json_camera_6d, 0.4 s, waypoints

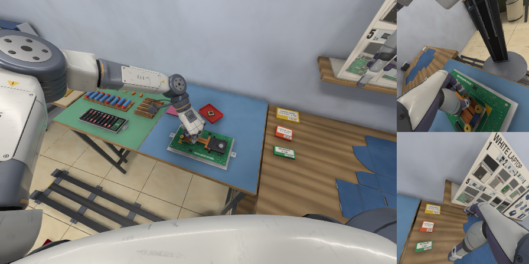R 416 -146 351, 0 59 81, 73 -55 40, 96, tips 15 -12 123, 21 106 124, 4 106 125, -13 107 122, -28 104 102. L -28 29 602, 0 58 81, -66 -61 44, 3, tips 17 -33 124, 16 -58 126, 7 -45 62, -10 -43 56, -22 -42 51. Base. Head -5 54. Camera 564, 0 -59 -81
{"right": {"position": [0.416, -0.146, 0.351], "rotation": [-0.685, -0.590, 0.428, 0.729, -0.553, 0.404], "gripper": 0.096, "thumb": [0.015, -0.012, 0.123], "index": [0.021, 0.106, 0.124], "middle": [0.004, 0.106, 0.125], "ring": [-0.013, 0.107, 0.122], "little": [-0.028, 0.104, 0.102]}, "left": {"position": [-0.028, 0.029, 0.602], "rotation": [-0.750, 0.539, -0.383, -0.661, -0.608, 0.439], "gripper": 0.003, "thumb": [0.017, -0.033, 0.124], "index": [0.016, -0.058, 0.126], "middle": [0.007, -0.045, 0.062], "ring": [-0.010, -0.043, 0.056], "little": [-0.022, -0.042, 0.051]}, "base": [0.000, 0.000, 0.000], "head": [-0.089, 0.941]}

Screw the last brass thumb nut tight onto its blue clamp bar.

{"right": {"position": [0.416, -0.146, 0.351], "rotation": [-0.685, -0.590, 0.428, 0.729, -0.553, 0.404], "gripper": 0.096, "thumb": [0.015, -0.012, 0.123], "index": [0.021, 0.106, 0.124], "middle": [0.004, 0.106, 0.125], "ring": [-0.013, 0.107, 0.122], "little": [-0.028, 0.104, 0.102]}, "left": {"position": [-0.030, 0.030, 0.602], "rotation": [-0.956, -0.242, 0.164, 0.292, -0.770, 0.567], "gripper": 0.000, "thumb": [0.018, -0.045, 0.121], "index": [0.018, -0.046, 0.122], "middle": [0.007, -0.045, 0.062], "ring": [-0.010, -0.042, 0.056], "little": [-0.022, -0.042, 0.050]}, "base": [0.000, 0.000, 0.000], "head": [-0.089, 0.941]}
